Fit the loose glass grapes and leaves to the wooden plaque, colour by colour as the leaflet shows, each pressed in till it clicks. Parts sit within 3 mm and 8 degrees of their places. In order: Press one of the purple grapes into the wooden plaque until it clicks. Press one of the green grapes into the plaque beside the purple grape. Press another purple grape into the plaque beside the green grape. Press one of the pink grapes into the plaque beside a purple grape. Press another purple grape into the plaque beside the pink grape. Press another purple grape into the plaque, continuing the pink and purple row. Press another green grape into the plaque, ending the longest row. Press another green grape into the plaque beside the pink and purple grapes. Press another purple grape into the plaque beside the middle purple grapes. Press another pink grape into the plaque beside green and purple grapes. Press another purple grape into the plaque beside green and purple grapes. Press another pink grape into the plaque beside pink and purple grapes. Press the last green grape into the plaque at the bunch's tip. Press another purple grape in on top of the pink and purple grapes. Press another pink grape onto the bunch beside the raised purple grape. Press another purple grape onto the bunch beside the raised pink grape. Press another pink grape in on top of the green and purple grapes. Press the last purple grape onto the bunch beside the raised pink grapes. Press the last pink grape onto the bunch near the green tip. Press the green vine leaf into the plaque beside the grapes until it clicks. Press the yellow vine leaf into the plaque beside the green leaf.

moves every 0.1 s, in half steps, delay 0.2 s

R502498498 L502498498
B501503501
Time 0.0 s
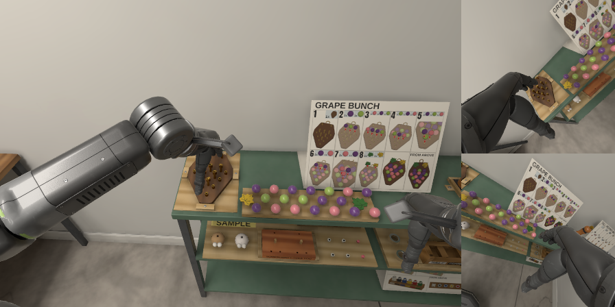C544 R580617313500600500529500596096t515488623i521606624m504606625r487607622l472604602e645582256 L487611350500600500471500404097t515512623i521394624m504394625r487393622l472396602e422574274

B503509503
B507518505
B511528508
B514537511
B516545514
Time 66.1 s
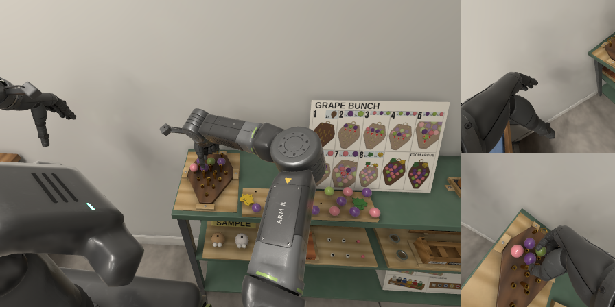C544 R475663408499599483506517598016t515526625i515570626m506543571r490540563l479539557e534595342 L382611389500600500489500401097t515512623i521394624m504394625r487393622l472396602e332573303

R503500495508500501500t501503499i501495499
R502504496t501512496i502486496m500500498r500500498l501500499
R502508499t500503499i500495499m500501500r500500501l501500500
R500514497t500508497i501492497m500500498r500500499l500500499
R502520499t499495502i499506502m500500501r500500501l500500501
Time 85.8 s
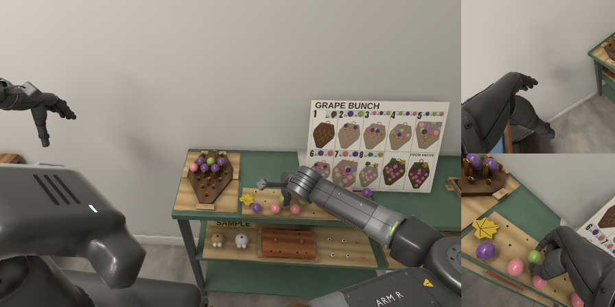C544 R542673375500600500505500600014t515526624i515568625m506544573r490540564l478539558e587607289 L383610389500600500489500401097t515512623i521394624m504394625r487393622l472396602e332573303

Rm500500497l500500498
Rm500500497r500501498l500500498
R497500500
hold
Rr500501499l500501499
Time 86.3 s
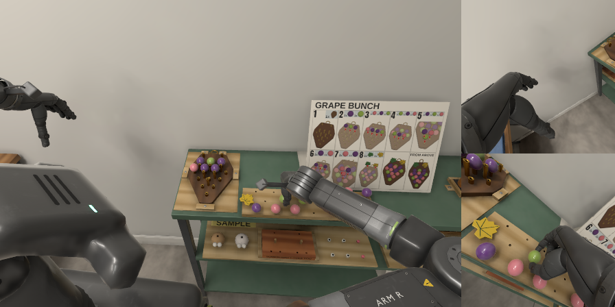C544 R542673375500600500505500600014t515527624i515568625m506544567r490541560l479540555e587607289 L383610389500600500489500401097t515512623i521394624m504394625r487393622l472396602e332573303

hold
hold
R500488500e500490494
R500476500e500486494
R496466501
R491464502
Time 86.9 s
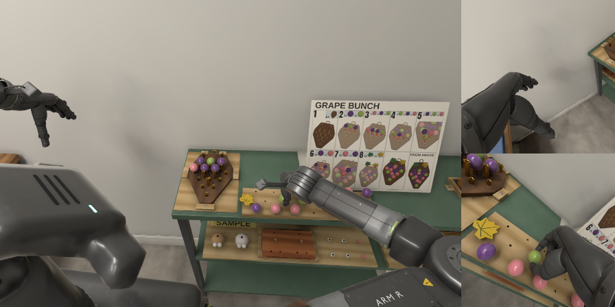C544 R542672375500600500505500600014t515527624i515568625m506544567r490542559l478540554e587606289 L383610389500600500489500401097t515512623i521394624m504394625r487393622l472396602e332573303

R477454507
R458448515
R431446531
R413454546e457450582
R402466561
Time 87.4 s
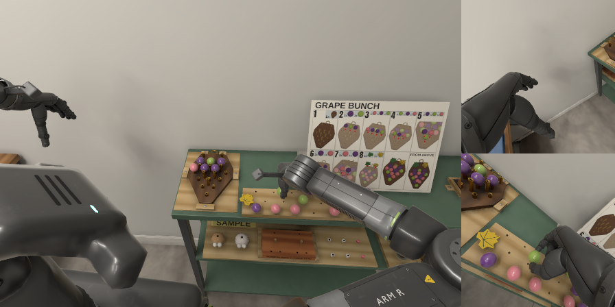C544 R537663377500600500505500600014t515527624i515568625m506544567r490542559l478540554e586602292 L383610389500600500489500401097t515512623i521394624m504394625r487393622l472396602e332573303

R400478568
R399490569501502502500
R401494570e418480595
R403496568e413480586
R407498564e412490579
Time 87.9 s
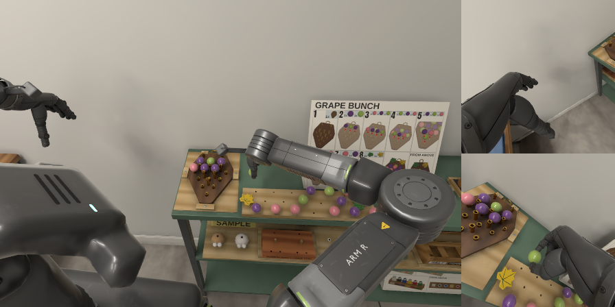C544 R514656391500600500505500600014t515527624i515568625m506544567r490542559l478540554e572593315 L382611389500600500489500401097t515512623i521394624m504394625r487393622l472396602e332573303

R429508546
R452512531
R481510514501502502500
R495504504
hold
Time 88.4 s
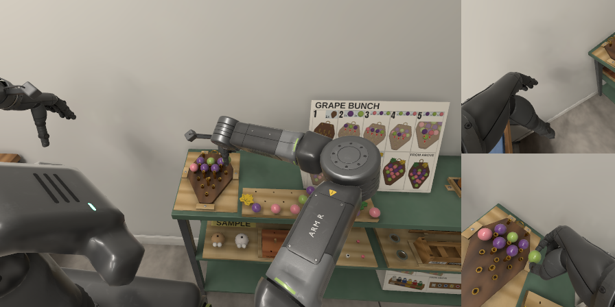C544 R495657405500600500506500600014t515527624i515568625m506544567r490542559l478540554e554591331 L382611390500600500489500401097t515512623i521394624m504394625r487393622l472396602e332573303

hold
hold
hold
hold
R505498496
hold
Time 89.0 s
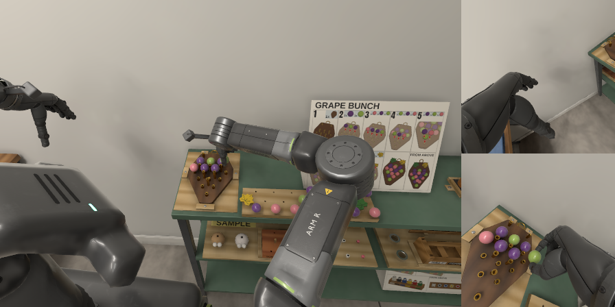C544 R494658406500600500506500600014t515527624i515568625m506544567r490542559l478540554e553592332 L382611389500600500489500401097t515512623i521394624m504394625r487393622l472396602e332573303

hold
hold
R503518500
R503538500
R503546497
R503534497
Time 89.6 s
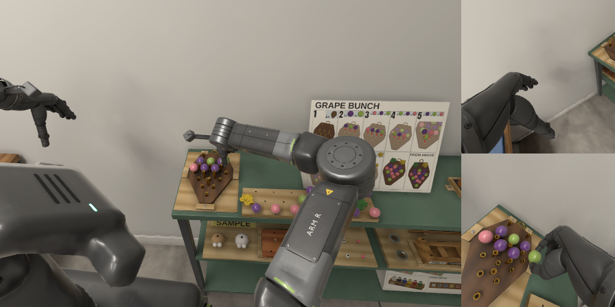C544 R494658406500600500506500600014t515527624i515568625m506544567r490542559l478540554e554592332 L382611389500600500489500401097t515512623i521394624m504394625r487393622l472396602e332573303

R500524497
R500520497e495502504
Re497502503
hold
hold
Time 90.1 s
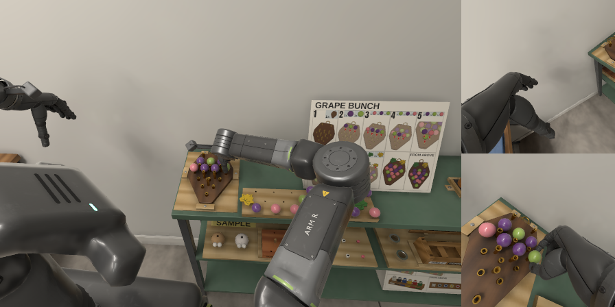C544 R494668406499600500506500600014t515527624i515568625m506544567r490542559l478540554e553597334 L382611389500600500489500401097t515512623i521394624m504394625r487393622l472396602e332573303

hold
R503498497
R503502497t502515496i502486496
R502510499t504528490i505473490
R502518499t505539482i507462482m500501499r500500499l500500499
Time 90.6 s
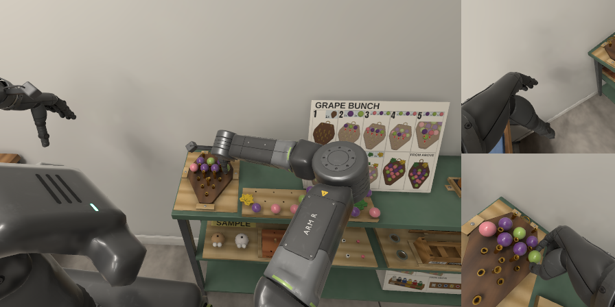C544 R494668406500600500506500600014t515527624i515568625m506544567r490542559l478540554e553597334 L382611389500600500489500401097t515512623i521394624m504394625r487393622l472396602e332574303

R502526499m500501498r500501498l500501498
R500528497t506539481i504463481m500500497
R503528497m500500497r499501498
Rt506538482
hold
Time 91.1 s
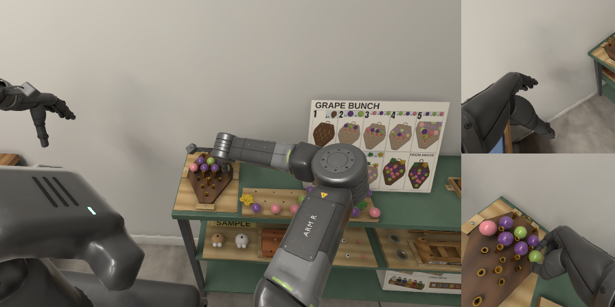C544 R494670406499600501506499600011t513529624i516567625m506544565r490542558l478541552e553598334 L382610389501600500489500401097t515512623i521394624m504394625r487393622l472396602e332574303

hold
R504512499t504521493i503480493
R504500499t501500500i500500501
R504496499t500499500i500501500
R503492497t500499500i500501500e496486498
R505472496t500499500i500502500e499478496
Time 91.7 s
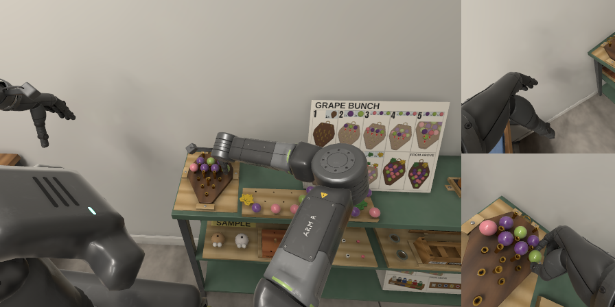C544 R494669406499600501506499600013t513528624i516567625m506544563r489543557l478541552e553598334 L382611389500600500489500401097t515512623i521394624m504394625r487393622l472396602e332574303

R509450489t500498500i500502500
R532448467t501494500i500504500m500499504r500500502l500499502
R559454446i499503500m500499507r501497504l500500503
R586474431m500498507r500498506l501498505
R596490427500498500500m500500506r500500504l500500503e583500415
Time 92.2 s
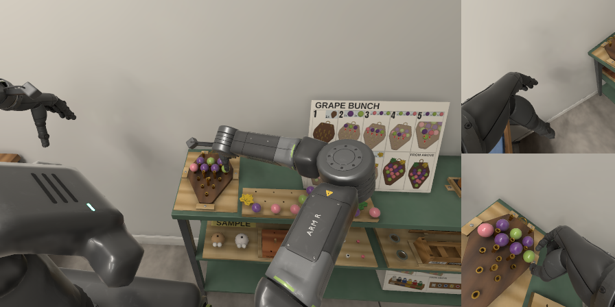C544 R496662404500600500506500600018t513524624i516571625m506544564r489543557l478541552e556594331 L382611389501600500489500401097t515512623i521394624m504394625r487393622l472396602e332573303

R601498433t501500501m500501505r500500504l500500502
R602500441r500500502l500500502
R606498448r500500502
R608498451r500500502e558526402
R611498457l501500501e550526401
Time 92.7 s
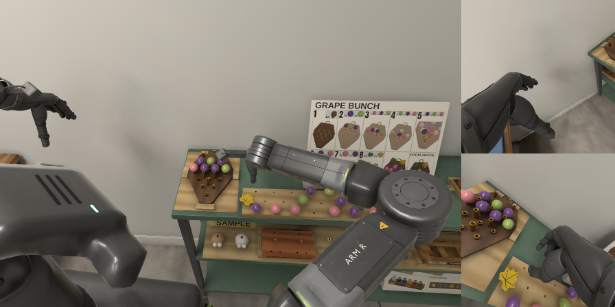C544 R519659388500600501506499600023t515520624i515573625m506544573r490541564l478540557e575595310 L382610389500600500489500401097t515512623i521394624m504394625r487393622l472396602e332574303

R612500461499498498500
R612508464
R604516468l500499501
R577524476
R545528485
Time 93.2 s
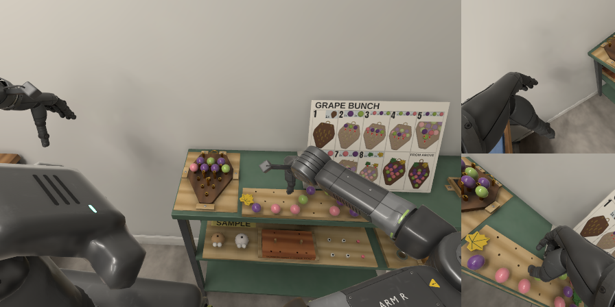C544 R546660378500600500505500600022t515521625i515573625m506544574r490541566l479540559e587603287 L383610389500600500489500401097t515512623i521394624m504394625r487393622l472396602e332573303

R518520493
hold
hold
hold
hold
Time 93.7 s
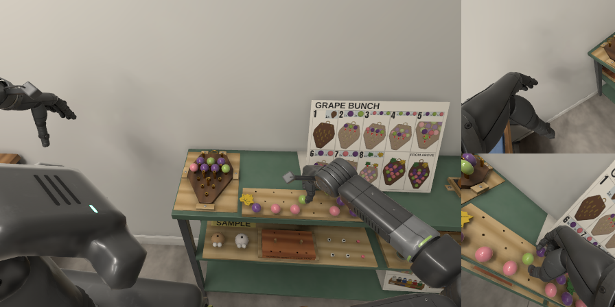C544 R557665374500600500505500600022t515521625i515573625m506544574r490541566l478539560e590608279 L383610389500600500489500401097t515512623i521394624m504394625r487393622l472396602e332573303

hold
hold
R496498501
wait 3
R500514500
R500530500
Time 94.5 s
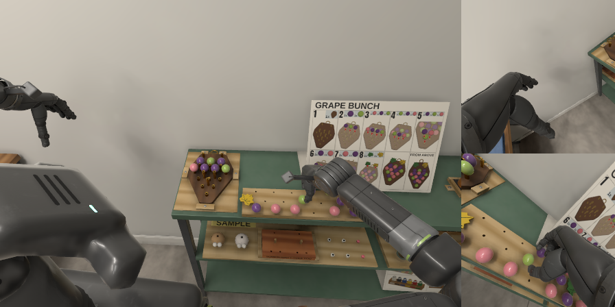C544 R557665374500600500505500600022t515521625i515573625m506544574r490541566l478539560e590608279 L383610389500600500489500401097t515512623i521394624m504394625r487393622l472396602e332573303

R500540500
R500534500t500504500i500498500
R499522498t500509500i500492500
Rt500503499i500495500
Rt501506499i501494499m500500499r500500498l501500499
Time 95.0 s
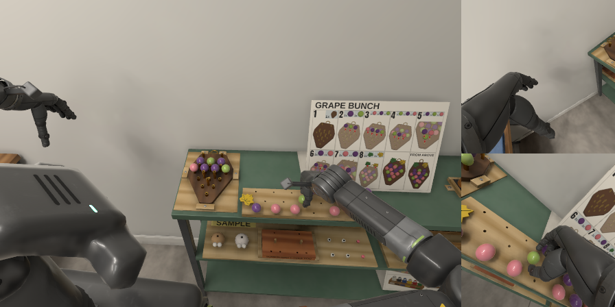C544 R557672375500600500505500600020t515523625i515572625m506544574r490541566l478539560e590609280 L383610389500600500489500401097t515512623i521394624m504394625r487393622l472396602e332573303

Rt501506499m500500497r500500497l501500497
Ri500496499
Rt500506499i500496499m500500497r500500497l500500497
Rm500500497r500500497
R498494501m500500497l500501498
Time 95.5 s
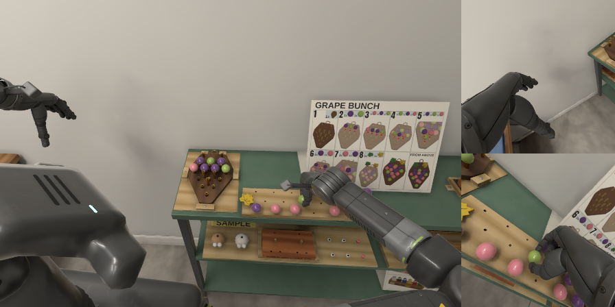C544 R557672374500600500505500600014t515527625i515568625m507544571r490540563l479539557e590610280 L383610389500600500489500401097t515512623i521394624m504394625r487393622l472396602e332573303

R498484501m500500497r500501498
R498472501
R496464501
R484456503
R467450508
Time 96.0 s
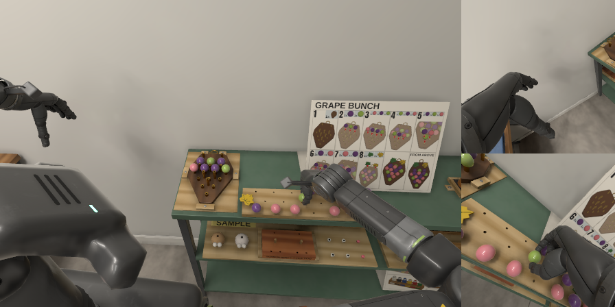C544 R556669375500600500505500600014t515527624i515568625m507544567r490541560l479540554e590609280 L383610389500600500489500401097t515512623i521394624m504394625r487393622l472396602e332573303

R442450516
R417454524
R397464528
R387476532
R383486533e455458595
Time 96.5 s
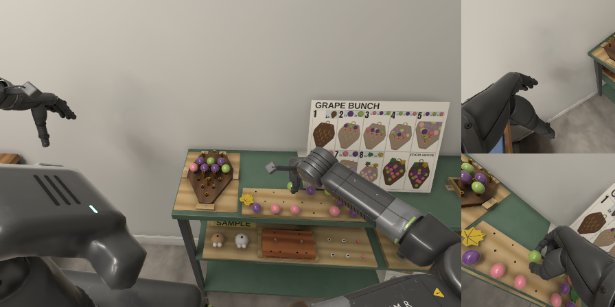C544 R544658378500600500505500600014t515527624i515568625m507544567r490541560l479540554e588605286 L383610389500600500489500401097t515512623i521394624m504394625r487393622l472396602e332573303

R384492531e448458593
R386492530
R386494530
R384492531501502502500
R384494531e416476586
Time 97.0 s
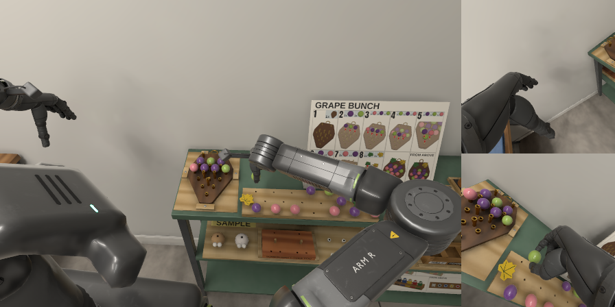C544 R516656386500600500505500600014t515527624i515568625m507544567r490541560l479540554e577595309 L382611389500600500489500401097t515512623i521394624m504394625r487393622l472396602e332574303

R386494530
R386496530
R387498529
R389500530e404494560
R406506523
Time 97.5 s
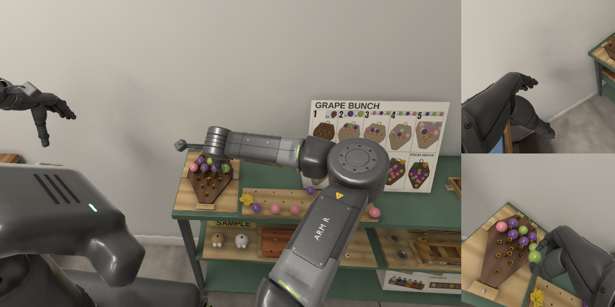C544 R488655394500600500506500600014t515527624i515568625m507544567r490541560l479540554e557591329 L382611389500600500489500401097t515512623i521394624m504394625r487393622l472396602e332573303

R432510516
R464510507
R489506502
hold
hold
